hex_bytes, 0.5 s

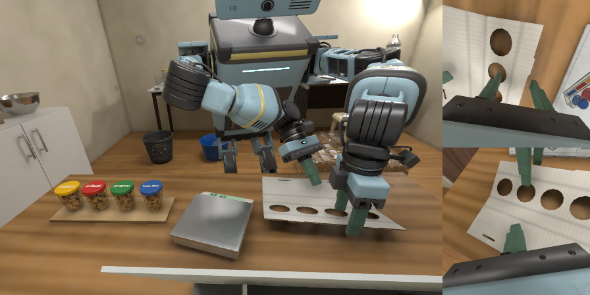R 243 344 475, 31 71 -63, -90 1 -43, 0. L 245 331 327, -1 100 1, -18 1 -98, 60. Base. Camera 377, -2 44 90, 100 5 0

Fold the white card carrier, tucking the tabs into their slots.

66977F7EC800800800FFF8047F287A800800800759800800800
